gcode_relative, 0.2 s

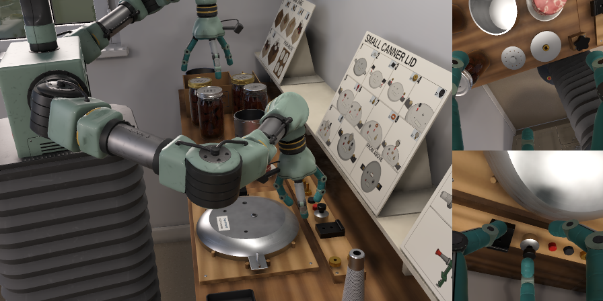R 547 -301 74, 18 -1 -98, 37 93 5, 58, tips 0 -37 147, 32 19 146, -32 18 146. L 459 161 299, 0 0 -100, 0 -100 0, 142, tips 0 82 147, 71 -41 147, -71 -41 147. Base. Camera 129 -1177 673, 24 87 -43, 96 -29 -5

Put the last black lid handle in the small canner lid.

T1 G91 G1 X8.5 Y-19.4 Z-1.8 A0.8 B-1.1 C-6.6 S57.7
T2 G91 G1 X0.1 Y-0.4 Z0.0
